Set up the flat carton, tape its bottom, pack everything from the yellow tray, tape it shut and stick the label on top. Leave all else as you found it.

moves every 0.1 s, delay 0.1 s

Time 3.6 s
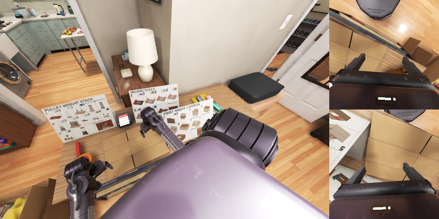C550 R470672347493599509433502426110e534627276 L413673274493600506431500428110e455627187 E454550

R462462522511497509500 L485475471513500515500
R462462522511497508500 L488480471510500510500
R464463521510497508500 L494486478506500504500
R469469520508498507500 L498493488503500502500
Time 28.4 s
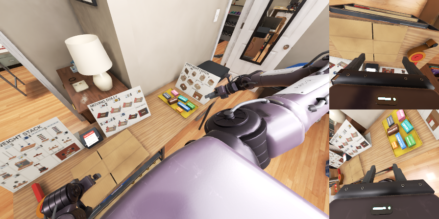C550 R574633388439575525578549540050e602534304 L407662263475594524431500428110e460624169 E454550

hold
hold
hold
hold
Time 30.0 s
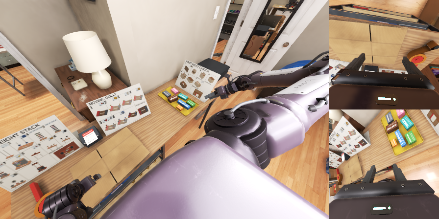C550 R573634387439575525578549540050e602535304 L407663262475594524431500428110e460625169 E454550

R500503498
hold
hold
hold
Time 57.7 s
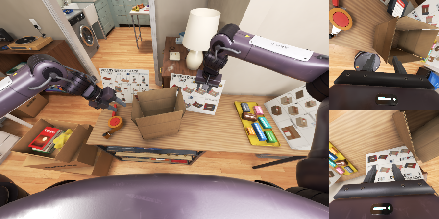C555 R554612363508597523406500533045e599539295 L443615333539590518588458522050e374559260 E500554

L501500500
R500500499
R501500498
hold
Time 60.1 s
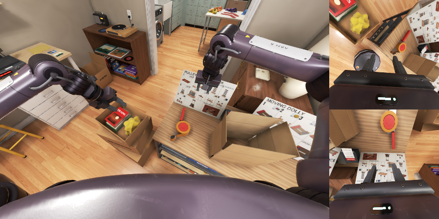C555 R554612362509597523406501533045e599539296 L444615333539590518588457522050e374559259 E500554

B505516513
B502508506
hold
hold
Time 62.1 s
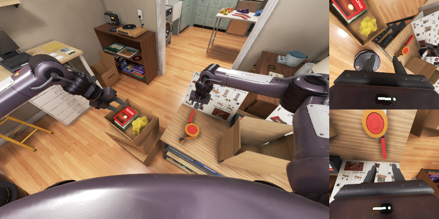C555 R554654364509597522406501533045e594559299 L443615333539590518588458522050e375559260 E500554

R501560500e480531505
R501550500e481525504
R500537500
R500520499
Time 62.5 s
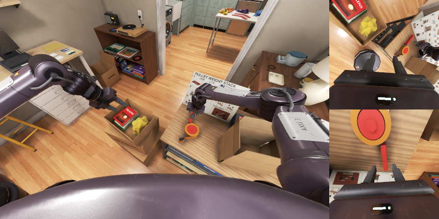C555 R554678365509597522406501533045e587570300 L443615333539590518588458522050e375559260 E500554

R501506498
hold
hold
hold
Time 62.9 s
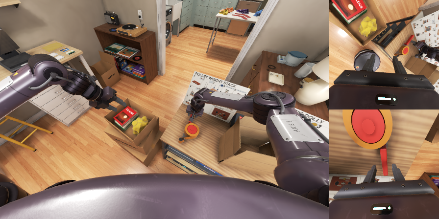C555 R554682365508597523406500533045e586571300 L443615333539590518588457522050e375559260 E500554

hold
hold
R501498499
hold
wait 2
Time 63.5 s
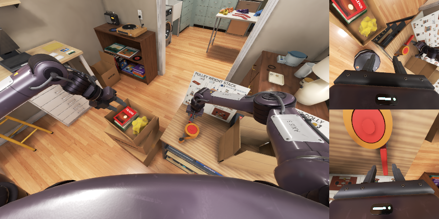C555 R554681365508597523406500533045e587571300 L443615333539590518588457522050e375559260 E500554

R500510498
R499522498
R499533497499500501500
R500537499
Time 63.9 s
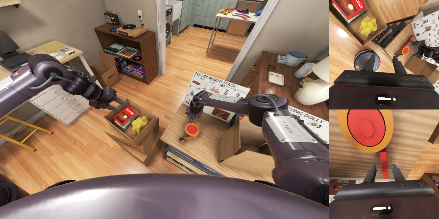C555 R554690365508597522406500533045e582577300 L443615333539590518588458522050e375559260 E500554

R501533498
R500524498
R501511498
R501502498
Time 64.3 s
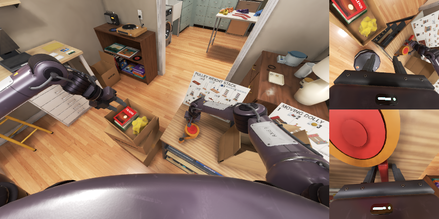C555 R554702364508597522406500533045e576584299 L443615333539590518588458522050e375559260 E500554

R501499499
Re493499502
hold
hold
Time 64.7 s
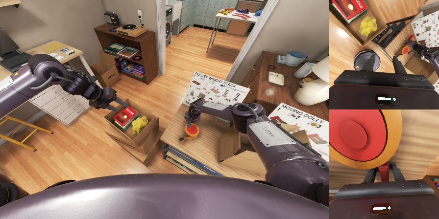C555 R554702364508597522406500533045e575584299 L443615333539590518588458522050e375559260 E500554

R501499499500500500460
R501499499500500500460
R501499499500500500460
hold
R501498498501500500460
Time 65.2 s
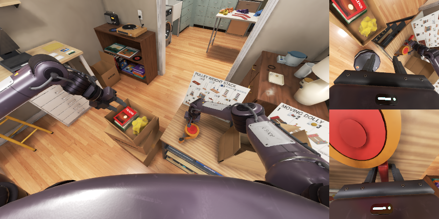C555 R554702365508597522406500533026e575584299 L443615333539590518588457522050e375559260 E500554

hold
hold
R500499499500500500500
hold
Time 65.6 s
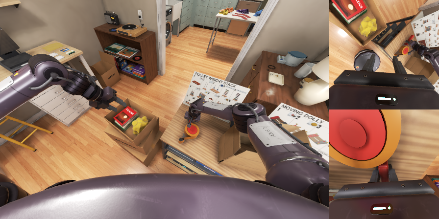C555 R554702364508597522406500533022e575584299 L443615333539590518588458522050e375559260 E500554

hold
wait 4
R501496499
R501484499
R501468499
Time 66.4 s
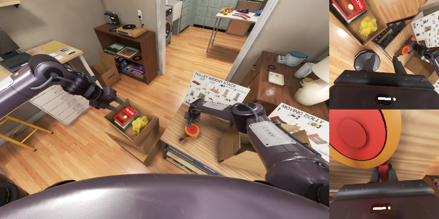C555 R554701364508597523406500533022e578582299 L443615333539590518588457522050e375559260 E500554

R498450503502500503500
R494440507506500505500e531467500
R490438513508500506500e526468498
R486440518509499508500e520474497
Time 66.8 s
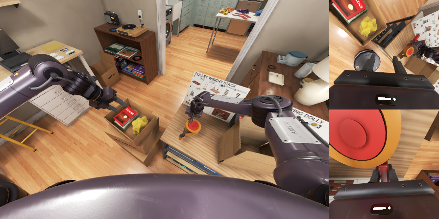C555 R551679367503595530406493533022e591569298 L443615333539590518588457522050e375559260 E500554

R483442523510499509500e516479496
R481443525511500509500e511482497
R480444527512500510500e509485497
R479444528513499511500e506487498
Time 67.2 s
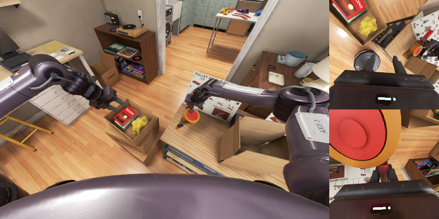C555 R543654378491588546408475530022e599560296 L443615333539590518588458522050e375559260 E500554

R478445529513499511500e502489500
R477445530513499511500e498492502
R477446530512499511500e496495503
R476447530512498511500e493495505
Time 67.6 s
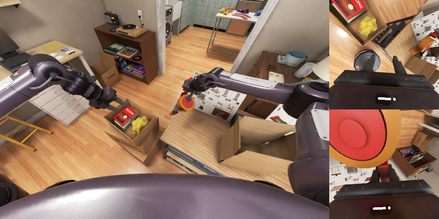C555 R533630392476574563414455521022e600556296 L443615333539590518588458522050e375559260 E500554

R475447531512498510500e489493508
R476447531511499510500e485494510
R476448530509499509500e483495511
R477449529509499509500e480493512
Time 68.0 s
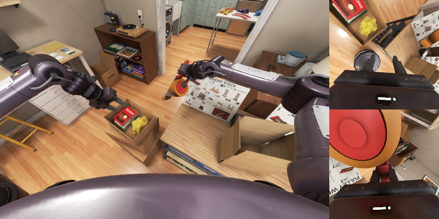C555 R522608406465558574421439510022e595553299 L443615333539590518588458522050e375559260 E500554

R481457524507499507500
R486468518504499504500
R494482508
R499493500500500501500
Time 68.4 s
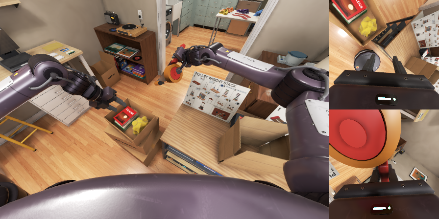C555 R514591417459547578427432503022e589551302 L443615333539590518588457522050e375559259 E500554

R502498498500500501500
hold
R502499498499500501500
B501500496
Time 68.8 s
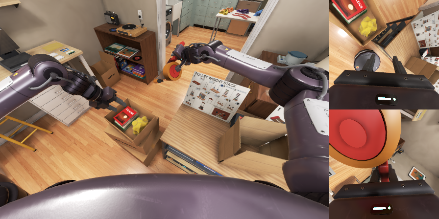C555 R514591417459547578427432502022e589551302 L443615333539590518588458522050e375559259 E500554

B502499487
B503499478
B505498469
B506498461
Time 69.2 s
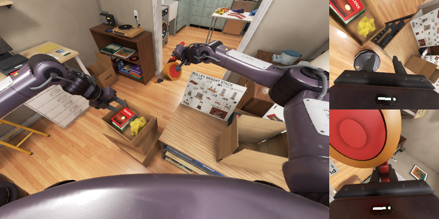C555 R514591417459547578427432503022e591551301 L444615333539590518588457522050e376559262 E500554

B507497453
B508497446
B509496440
B510496434
